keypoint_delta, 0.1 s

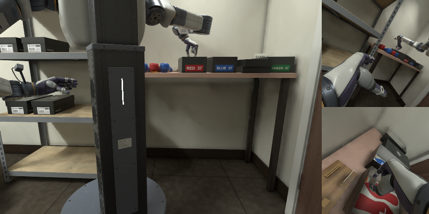R 232 -73 1408, 0 100 0, 100 0 -1, 12, tips 15 26 124, 15 61 125, 7 45 63, -10 43 56, -22 41 51. L -425 90 867, 95 23 19, 10 34 -94, 96, tips 15 12 123, 21 -106 124, 4 -106 125, -13 -107 122, -28 -104 102. Base. Camera 854, 0 21 98, 100 0 0

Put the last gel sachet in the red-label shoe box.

R502534500513500500488500501t501508498i501493497m500500500r500499500l501500500 L500500500
